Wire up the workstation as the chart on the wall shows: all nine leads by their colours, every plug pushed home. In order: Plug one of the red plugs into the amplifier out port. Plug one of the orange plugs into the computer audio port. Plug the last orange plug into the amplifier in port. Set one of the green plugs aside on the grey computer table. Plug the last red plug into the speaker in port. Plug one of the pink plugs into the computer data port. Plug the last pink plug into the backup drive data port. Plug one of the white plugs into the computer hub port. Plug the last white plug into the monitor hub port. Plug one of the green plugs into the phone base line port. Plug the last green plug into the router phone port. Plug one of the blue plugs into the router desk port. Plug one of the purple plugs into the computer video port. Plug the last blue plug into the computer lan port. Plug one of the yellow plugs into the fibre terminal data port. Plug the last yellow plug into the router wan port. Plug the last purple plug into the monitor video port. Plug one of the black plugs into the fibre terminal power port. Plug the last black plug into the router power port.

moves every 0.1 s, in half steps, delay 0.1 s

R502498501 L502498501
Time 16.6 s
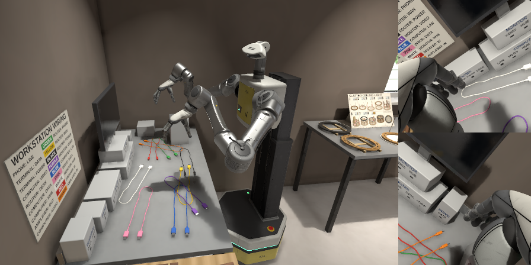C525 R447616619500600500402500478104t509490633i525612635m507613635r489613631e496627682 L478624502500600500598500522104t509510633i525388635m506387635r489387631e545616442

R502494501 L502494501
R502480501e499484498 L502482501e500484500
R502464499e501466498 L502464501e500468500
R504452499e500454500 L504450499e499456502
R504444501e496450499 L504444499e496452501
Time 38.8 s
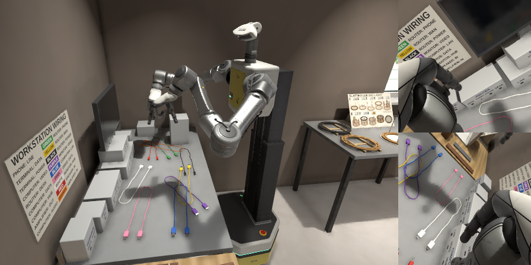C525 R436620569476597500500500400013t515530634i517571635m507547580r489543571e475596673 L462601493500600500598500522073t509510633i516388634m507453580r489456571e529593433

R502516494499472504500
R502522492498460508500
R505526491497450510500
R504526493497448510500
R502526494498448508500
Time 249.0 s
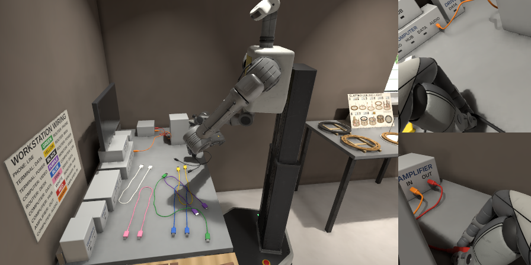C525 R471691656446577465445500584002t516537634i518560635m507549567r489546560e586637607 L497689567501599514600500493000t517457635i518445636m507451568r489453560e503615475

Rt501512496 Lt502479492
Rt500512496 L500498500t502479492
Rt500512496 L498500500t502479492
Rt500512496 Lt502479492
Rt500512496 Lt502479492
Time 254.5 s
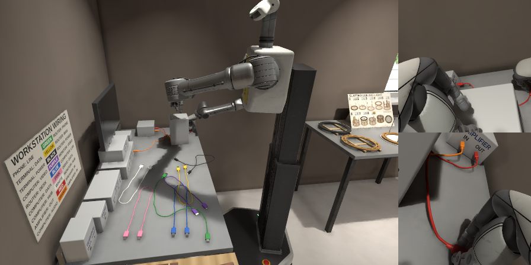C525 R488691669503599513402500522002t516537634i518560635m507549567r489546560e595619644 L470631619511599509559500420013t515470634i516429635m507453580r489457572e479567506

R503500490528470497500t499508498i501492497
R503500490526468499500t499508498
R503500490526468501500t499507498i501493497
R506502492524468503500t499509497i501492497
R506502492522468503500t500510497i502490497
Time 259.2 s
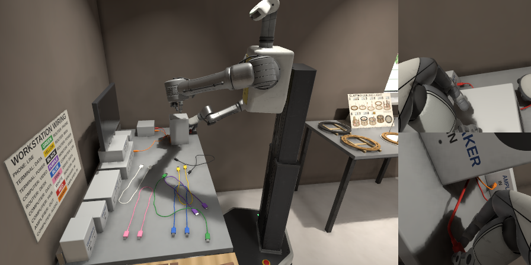C525 R489688667482584552406500467001t516537634i517561635m507548570r489545561e602616646 L470631619512599509559500420013t515470634i516429635m507453580r489457572e479567506

R515448487500462500500t500513496r500501499
R519458483498460500500t500516495i502487495
R519466479498460500500t501518493i503484493
R517470475498460500500t501521492i504481492
R517474471498460500500t501523491i504479491
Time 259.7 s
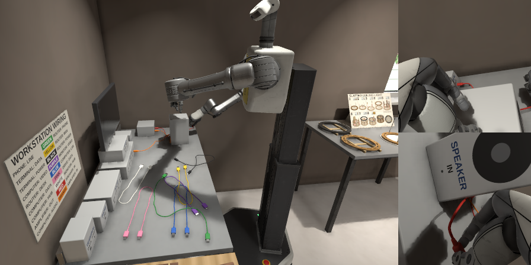C525 R492676661464584541425500434001t517538634i519561635m507549568r489546560e605592666 L470631620511599509559500420013t515470634i516429635m507453580r489457572e479567506

R516478469500458500500t501525490i502477489
R516480469500458500500t502525490i502477489
R516482469498460500500t501525490
R514482467498460498500t502525490
R512482467498458498500t502525490
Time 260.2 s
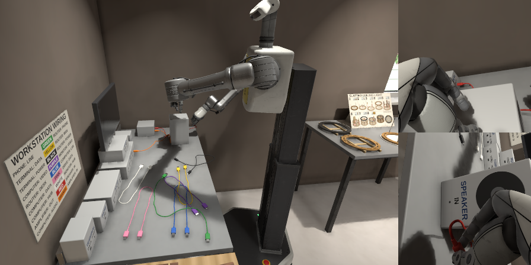C525 R496672654452583527451500413000t517538634i517560635m507549568r489546560e600579674 L470631620511599509559500420013t515470634i516429635m507453580r489457572e479567506

R510484467498458500500t501525490
R512486465500458500500t501525490
R514486461500460498500t501525490
R512490459498460498500t501525490
R510494459498460498500t501525490
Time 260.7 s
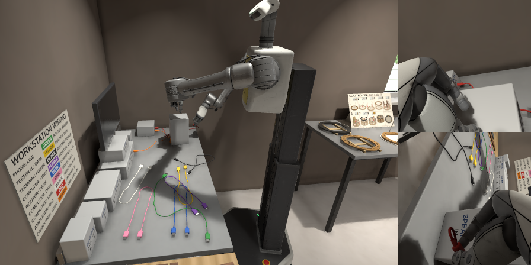C525 R498669642445583506490500401000t517538634i517560635m507549568r489546560e585564680 L470631620511599509559500420013t515470634i516429635m507453580r489457572e479567506

R506496462498462498500t501525490
R500498464500466498500t501525490
R498500466500472498500t501525490
R499500474500480498500t501522491i504481491
R499498484498488500500t501524490i504479490
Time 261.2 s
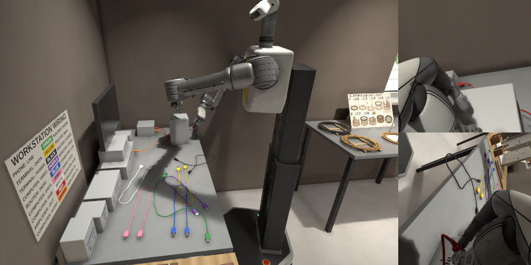C525 R498669634446584491516501401000t516538634i518560634m507549568r489546560e575562680 L470631620511599509559500420013t515470634i516429635m507453580r489457572e479567506

Rt500517494i501486494
R502498496500500498500t500519493i498485493
Rt500512496i500492497
Rt500511496
Rt499511496
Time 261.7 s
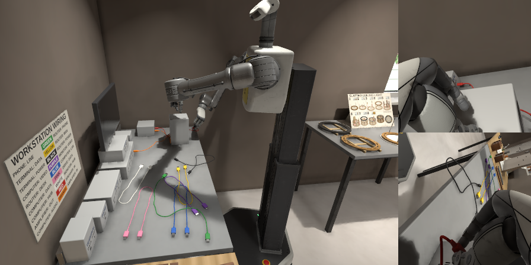C525 R498669633447584489520500402001t516537634i518561634m507549568r489546560e572562680 L470631620511599509559500420013t515470634i516429635m507453580r489457572e479567506

Rt499511497i501491497
Rt500511497
Rt500511497
Rt499511497
Rt499511497
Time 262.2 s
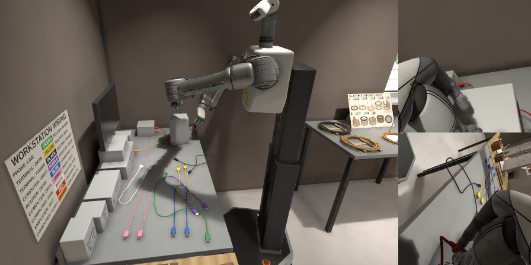C525 R498669633447584489520500402001t516537634i518561635m507549568r489546560e572562680 L470631620511599509559500420013t515470634i516429635m507453580r489457572e479567506

Rt499512497
Rt499512496
Rt499511496
Rt499511496
Rt499511497
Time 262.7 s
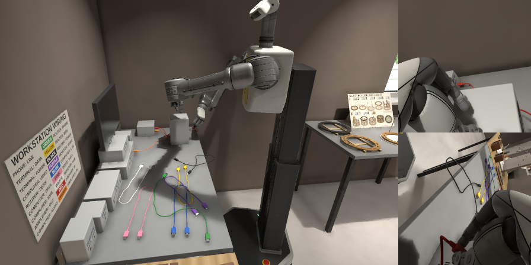C525 R498669633447584489520500402001t516537634i518561635m507549568r489546560e572562680 L470631620511599509559500420013t515470634i516429635m507453580r489457572e479567506

Rt499511497
Rt499511497
Rt499511497
Rt499511496
R502508498500500504500t499511496
R502528498499500510500t499511496
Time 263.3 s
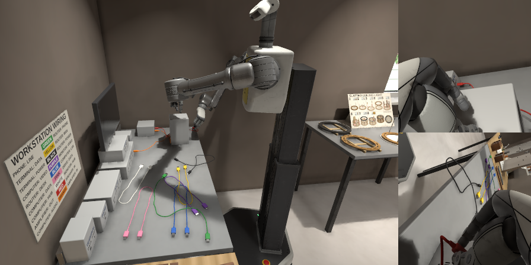C525 R498669633446584489520500402001t516537634i518561635m507549568r489546560e572562680 L470631620511599509559500420013t515470634i516429635m507453580r489457572e479567506

R502548498497500514500t499513496i501489496
R500564498497500516500t499513496
R502568498497500516500t499515495i502487495
R504564498499500516500t500518494i503484494
R504552498499500512500t502521492i503482492
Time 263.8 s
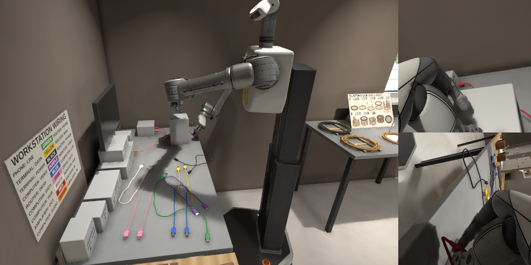C525 R497684632436576486520499402001t516537634i517560635m507549568r489546560e577578676 L470631620511599509559500420013t515470634i516429635m507453580r489457572e479567506

R506540498498502508500t503524491i504479491
R506526498500502504500t503526490i505477490 L502508498
Rt503526490 L502524498e507508512
R502496496502500496500t503527489 L502534498
R500486496503500490500t503527489i505477489 L502532498
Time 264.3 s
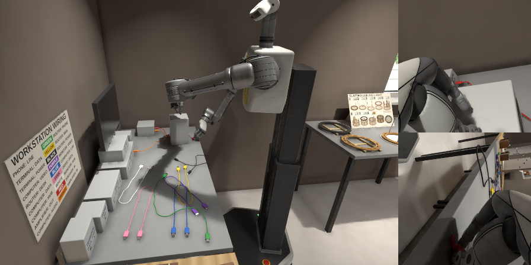C525 R497691632432572486520500402000t516537634i518557634m507549567r489546560e579588671 L470635620511599508559500420013t515470634i516429635m507453580r489457572e480568506

R498478496503500484500t503527489 L502528496
R496474496503500480500t502520493i503485494 L502522496
R494476496503500482500t502517494i503487495 L502516498
R494480498503500484500t502515495i502489496 L502512498
R496488500501500490500t501513496i500490496 L504508498
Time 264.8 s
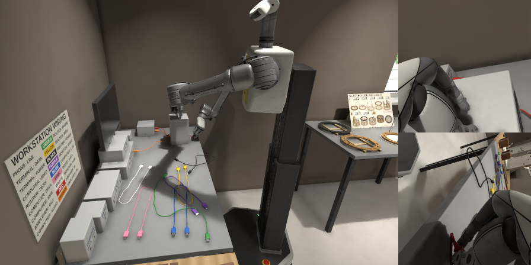C525 R496687632444582488520500402000t517538634i519559635m507549568r489546560e572579675 L470641620512599509559500420013t515470634i516429635m507453580r489457572e482573507

R498494500t501513496i500489496
Rt501512497i501490497
Rt501512496i502490496 L502506498i501501500
Rt501511497i502489496 Lt500493498i501508498m500500498r500499498
Rt501511497 Lt501487496i502514496m500500496r500500497
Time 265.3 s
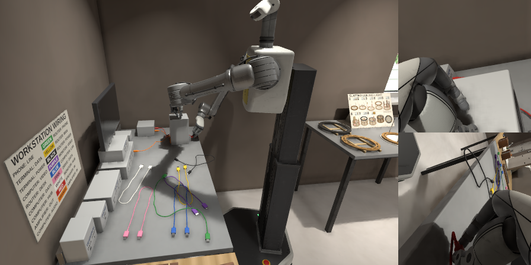C525 R496686632446584489520500402000t517539634i518560635m507549568r489546560e569577675 L470642620511599508559500420012t515469634i517429635m507453580r489457572e482573507

Rt501511497 Lt501484496i502514496r500500497
Rt501512496 L502506500500500502500t500503501i499492502m499500500r500500499
Rt501512496 Lm499500502r500500502
Rt501512496 Lt497514504r500500503
Rt501511497 Lt497514504i498491503m500500502
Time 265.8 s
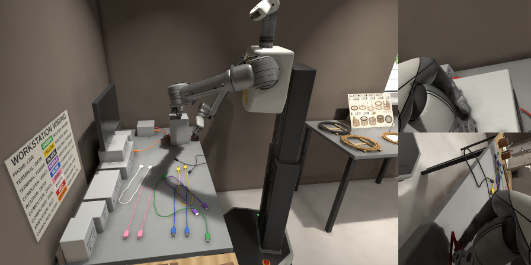C525 R496686632446584489520500402000t517539634i518560635m507549568r489546560e569577675 L470642620511599508559500419002t517462632i517435633m506453578r489457570e482573507

Rt501511497 L502504494t497515503i498492502
Rt501511497 Lt497515503i498493502
Rt501512496 Lt497515502i499493501m500500501
Rt501512496 Lt497515502
Rt501512496 Li499494501
Rt501511496 Lt497515502
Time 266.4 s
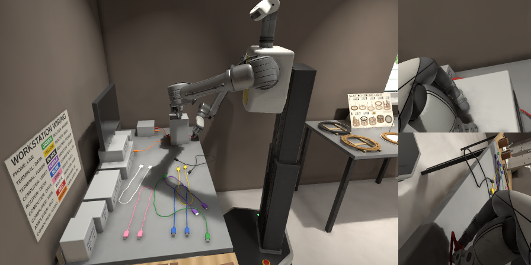C525 R496686632446584489520500402000t517539634i518560635m507549568r489546560e569577675 L470641620511599508559500419011t516468634i516429635m507453580r489457571e482573507

Rt501511496
Rt501512496
Rt501512496
Rt501512496 Lt497514501i499497500
Rt500512497
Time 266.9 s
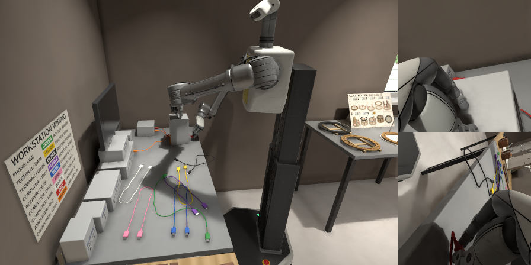C525 R496686632446584489520500402000t517539634i518560635m507549568r489546560e569577675 L470641620511599508559500419013t515469634i516428636m507453580r489457571e482573507

Rt500512497
Rt500512496
Rt500512496
Rt500512496 Li500498501
Rt500512496
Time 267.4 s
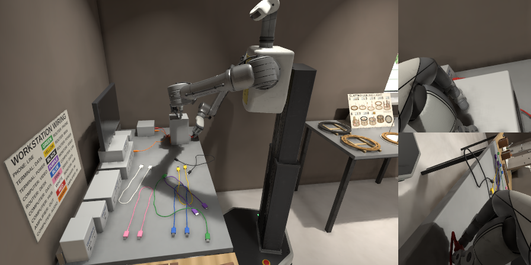C525 R496686632446584489520500402000t517539634i518560635m507549568r489546560e569577675 L470641620511599508559500419015t515471634i516427636m507453580r489457571e482573507

Rt500512496 Li500499500
Rt500512496 Lt498510502
Rt500512496
Rt500512496 Lt499509502i500501500
Rt500512496 Li500502500
Rt500512496 Lt499508501
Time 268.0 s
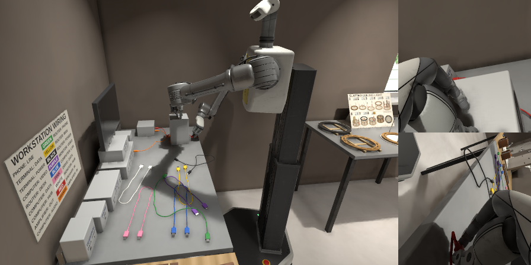C525 R496686632446584489520500402000t517539634i518560635m507549568r489546560e569577675 L470641620511599508559500419016t515472635i516428636m507453580r489457571e482573507

Rt500512496
Rt500512496 Lt499507501
Rt500512496
Rt500512496 Lt499507500
Rt500512496 Lt499506500
Rt500512496
Rt500512496
Rt500512496 Lt499505501
R500498498500498502500t500512496 Lt499504501
R498500496500494508500t500512496
R496502494499492510500t500512496 Lt499503501
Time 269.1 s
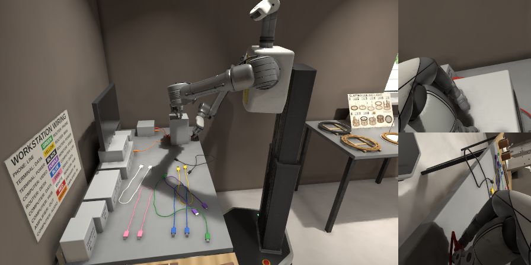C525 R495686632445583488521500402000t517539634i518560635m507549568r489546560e569577675 L470641620511599508559500419015t515472634i516429636m507453580r489457571e482573507

R496502496t500512496
R494498496t500512496 Li499501499
R492498496t500512496 Lt500503500
R492498496t500512496
R494498496t500512496 Lt500502500
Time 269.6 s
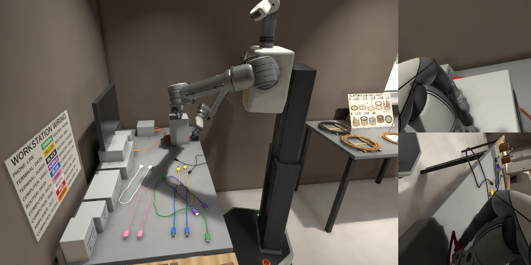C525 R493686631443581486524500403000t517539634i518560635m507549568r489546560e569579674 L470641620511599508559500419014t515472634i516429635m507453580r489457571e482573507

R496498498t500512496 Li500499501
Rt500512496
Rt500515495i502486495 Lt500501501
Rt500518493i503483493 Li500499500
Rt500521492i503481492
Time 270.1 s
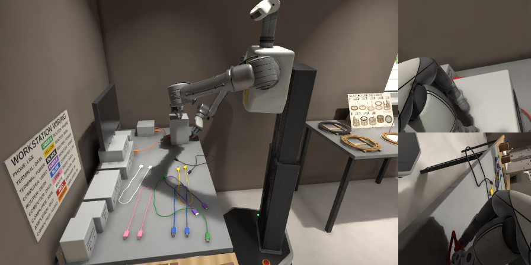C525 R493686631443581486524500403000t517538634i518561635m507549568r489546560e568579674 L470641620511599508559500420014t515471634i516429636m507453580r489457571e482573507

R498500498t502529488i505473487 Lt500501501
Rt502527489i505475488
R496500498t502530487i506472486
R490500497t502533484i506469483 Lt500501500
R486498495t502533484 Lt500501500
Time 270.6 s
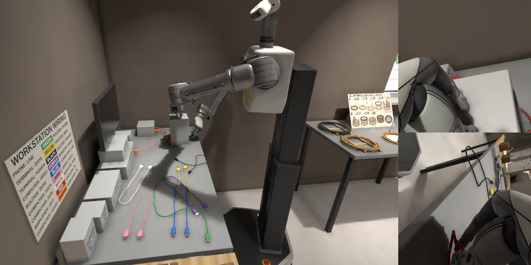C525 R492686631443581486524500403000t517539634i517560635m507549568r489546560e568580674 L470641620511599508559500419014t515471635i516429635m507453580r489457571e482573507

R484498495t502533485 Lt500501500
R484498495t502532485 Lt500499500
R482498495t502532485
R482498495t502533485
Rt502532485
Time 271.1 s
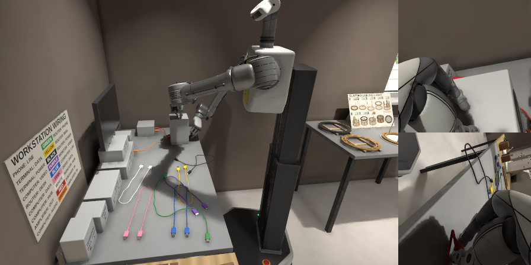C525 R490686631443581486524500403000t517539634i518560635m507549568r489546560e566580674 L470641619511599507559500419014t515471634i516429635m507453580r489457571e482573507

Rt502532485
R498498496t502532485
R502498498t502533485 Lt500499500
R504498498t502533485
R506498498t502533485
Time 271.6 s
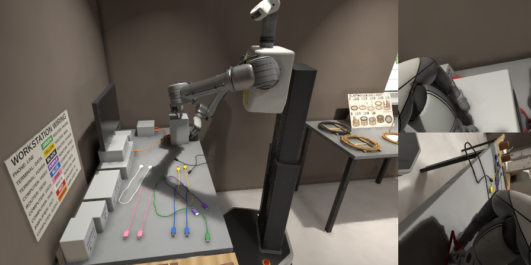C525 R490686631443581486524500403000t517539634i518560635m507549568r489546560e566580674 L470641619511599508559499419014t515471634i516429635m507453580r489457571e482573507

Rt502533485 Lt500498500
Rt502533485
Rt502533485
Rt502533485
Rt501519493i502482492 Lt500501500i500497500
Rt500502500i500498500 Lt500503500i500496500
Rt500499500i501500500
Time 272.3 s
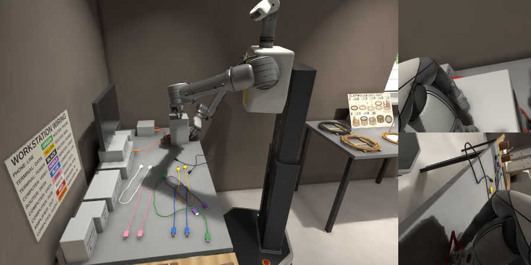C525 R490686631443581486524500403000t516538634i517560635m507549568r489546560e566580674 L470641620511599508559499420015t515471634i517428635m507453580r489457571e482573507

Ri501501500 Lt499503500
Rt500500499 Lt499504500i499497500
Ri500501499
Rt500497499i500504499 Li499496501
Rt499493500i499509500m500498504r500498505 Lt499504501
Rt499494500i498508500m500499504
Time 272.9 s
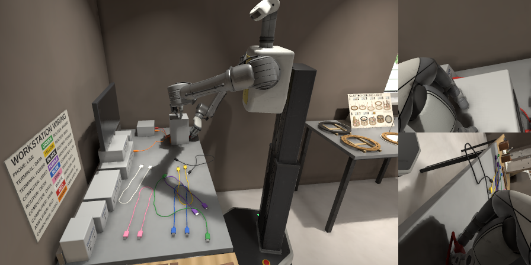C525 R491686631443581486524500403006t516534634i518565635m507549568r489546560e567580674 L470642620511599508559500419016t515472633i517427635m507453580r489457571e482573507

Rt499497500i498504500m500499508r500499507 Lt499505501i499495501
Rt500500501i499501500m500500504r500499506
Rt500501500r500499505
R504494498t500501500m500500502r500499503 L502492496t499506502i499494501
R508482500 L504464496498500502500
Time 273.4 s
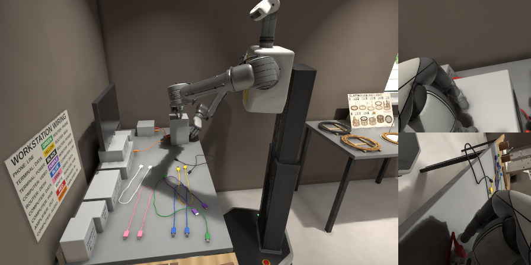C525 R491686631443581486524500403013t515530634i516572635m507547575r489543570e567580674 L470641620511599508559500419017t515473634i516426635m507453580r489457571e482573507

R514466501m500500502r500500501 L505440488492500508500t500501500i500499500
R520454499m500500502 L506434464485498519500t500497499i500503499e478438495
R520448499m500500502 L501448434481494525500
R518446497500500500500m500500502 L493470404481492525500t500498500
R516446495500502498500m500500502 L484488387483490521500i500501500
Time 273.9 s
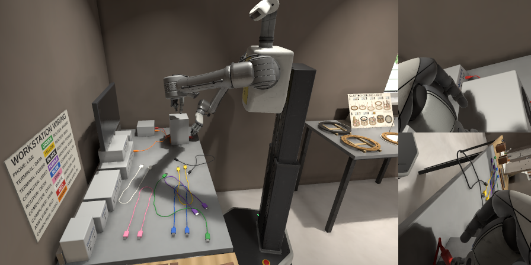C525 R494677631443581486524500403012t515531634i516572635m507547578r489543571e571572677 L470629612498600499561500421021t514475634i516424635m507453580r489457571e477563504

R512448493500502496500m500500502 L480496381485488515500t500499500e475478433
R512448493500504496500 L480498381485488513500e479478433
R514446493500504496500 L480498381485488513500e482480431
R514446491500504496500 L480498383487488511500e486484431
R513446489500506496500 L478498383488486509500e488482425
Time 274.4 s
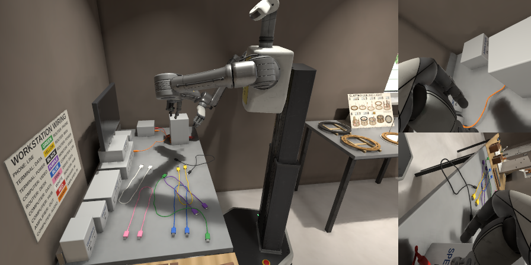C525 R498663630445583488521500402012t515531634i516571635m507546580r489543571e574559681 L464627581484598486569501427019t515474634i516425635m507453580r489457571e471558484

R513446487502506496500 L476498381488486509500e492482422
R513448487502506496500 L476500381486486509500e496484426
R513448485500506494500 L478500381486486509500e500486426
R515448483500508494500 L478500381488486507500e504484422
R513448481500508494500 L476500383488486507500e508484421
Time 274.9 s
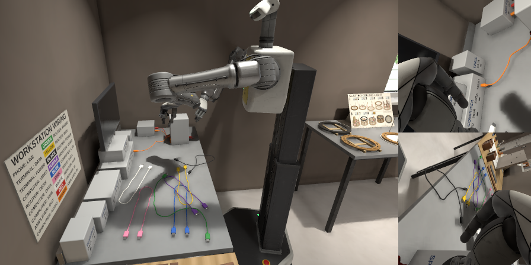C525 R501648627449586493514500401012t515531634i516571635m507546580r489543571e578543682 L457627546478594473578501437019t515474634i516425635m507453580r489457571e469553457

R513450479500510494500 L476500381488486507500e512484421
R515450477500510494500 L476500381490486507500e516482421
R515450477500512494500 L476500381490486507500e520484423
R513454477500512494500 L476500387490486505500e522482427
R511458477500510494500 L479500397490488505500
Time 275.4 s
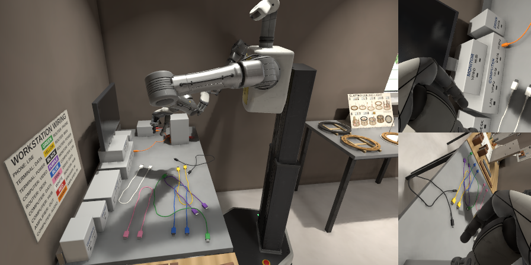C525 R505634622454589498503500400012t515531634i516571635m507546580r489543571e581531682 L450627514476590462585501448019t515474634i516425635m507453580r489457571e475548435

R511464479500508494500 L481500413490490505500
R509472484500508494500 L487500433494490502500
R505482488 L492498454496494502500
R504490494 L497498478
hold
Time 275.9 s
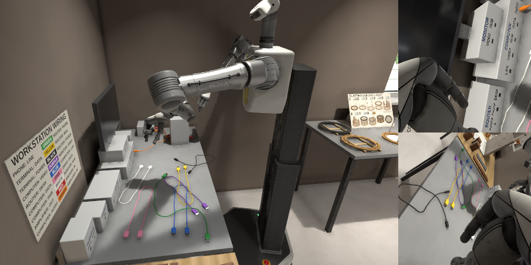C525 R507627618457590502497500400012t515531634i516571635m507546580r489543571e581526681 L445627495477587456589500454019t515474634i516425635m507453580r489457571e479547424

hold
hold
hold
Re504514502
Re510522503
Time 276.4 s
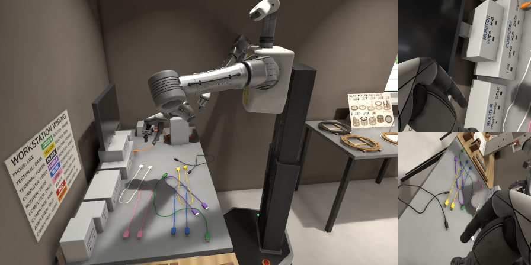C525 R507627618457590501497500400012t515531634i516571635m507546580r489543571e581526681 L445627495477586455589500454019t515474634i516425635m507453580r489457571e479547424

Re512524503
Re512522503
Re510526501
Re512530501
R502498498e514532501
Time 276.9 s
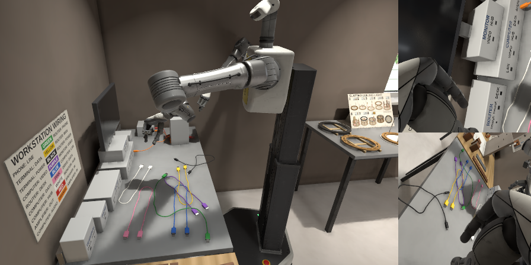C525 R507627618457590501497500400012t515531634i516571635m507546580r489543571e585532682 L445627495477586455589500454019t515474634i516425635m507453580r489457571e479547424

Re516534501
Re520540501
R502498498e522548501 Le496494506
Re524554499
Re530564496
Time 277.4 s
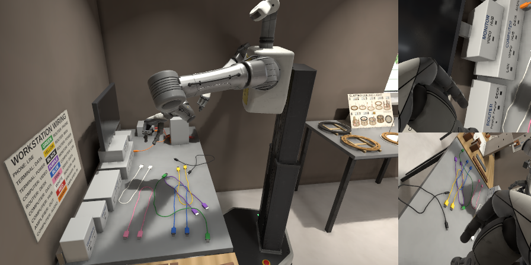C525 R507627618457590501497500400012t515531634i516571635m507546580r489543571e591541682 L445627495477586455589500454019t515474634i516425635m507453580r489457571e479546424

Re532576492
Re533582488
Re531590482
Re527600475
Re524608467
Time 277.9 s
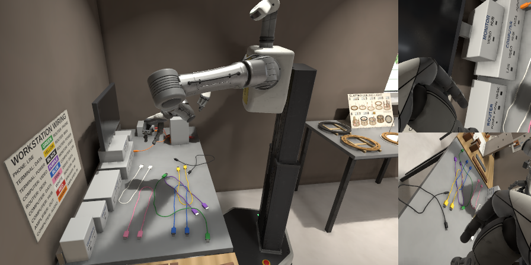C525 R507627618457590501497500400012t515531634i516571635m507546580r489543571e602567677 L445627495477586455589500454019t515474634i516425635m507453580r489457571e479546425

Re518614457
Re509616447
Re499616440
Re491598442
hold
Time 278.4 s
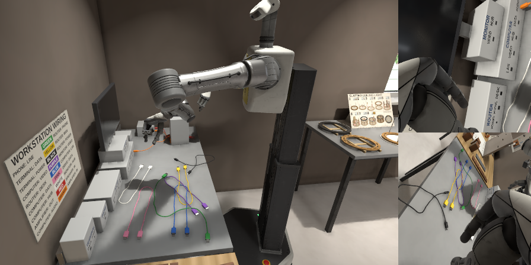C525 R507627618457590501497500400012t515531634i516571635m507546580r489543571e606592666 L445627495477586455589500454019t515474634i516425635m507453580r489457571e479546425

Re490516493
hold
R502498496500500500500
hold
B500502506
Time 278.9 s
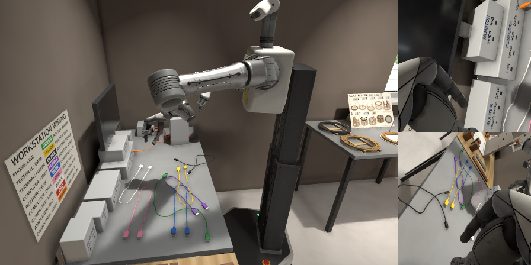C525 R507627618457590501497500400012t515531634i516571635m507546580r489543571e605599662 L445627495477586455589500454019t515474634i516425635m507453580r489457571e479546425

B499506520
B497510537
B496514551
B496516559
B496516558
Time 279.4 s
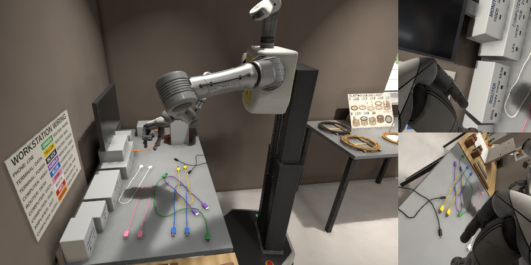C525 R497627601458590496509500400012t515531634i516571635m507546580r489543571e586599656 L451627472483586453594500466019t515474634i516425635m507453580r489457571e496546403

B496514552
B497510538
B498506520
hold
hold
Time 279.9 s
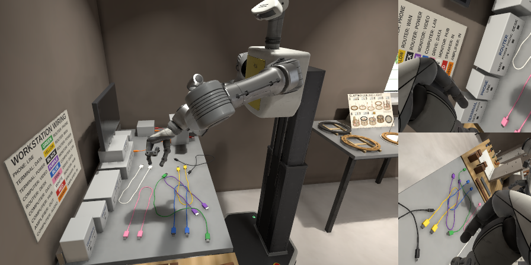C525 R488627581459591491523500403012t515531634i516571635m507546580r489543571e572599650 L461627446489587451598500479019t515474634i516425635m507453580r489457571e512546388

hold
hold
R503496497
hold
hold
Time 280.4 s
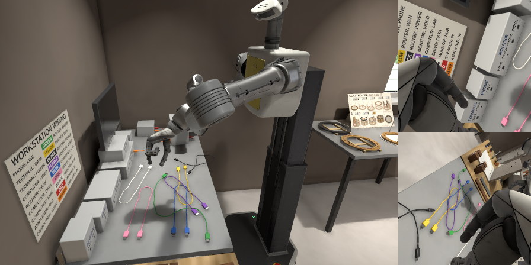C525 R488627582459591490523500403012t515531634i516571635m507546580r489543571e572599650 L461627447489586451598500479019t515474634i516425635m507453580r489457571e512546388

hold
hold
R502504498 L502504498
R502516498e496520499 L502518498e500518502
R502532498e496536499 L502534498e500536500
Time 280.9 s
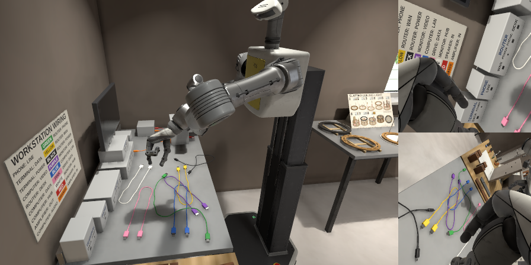C525 R488628582459590490523500403012t515531634i516571635m507546580r489543571e572600649 L461628447489586451598500479019t515474634i516425635m507453580r489457571e511547388

R502544498e496544499 L502546498e500546500
R502550498e498546498 L502550498e500550502
R502546498e498546498 L502546498e500548502
R502538498e496542499 L502538498e500540500
R502536498e496540501 L502536498e500538500
